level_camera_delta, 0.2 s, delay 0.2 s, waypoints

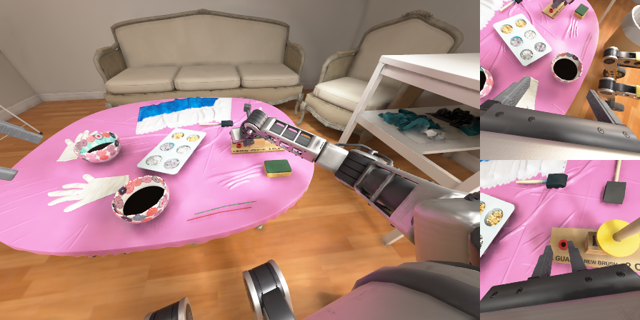R -1 399 562, -25 75 62, 93 0 38, 30. L -432 203 242, 57 77 28, 44 0 -90, 110. Base. Head -20 42. Camera 911, 0 67 74, 100 0 0

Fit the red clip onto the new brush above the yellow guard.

R500518511500500500500 L500500500 B500500500
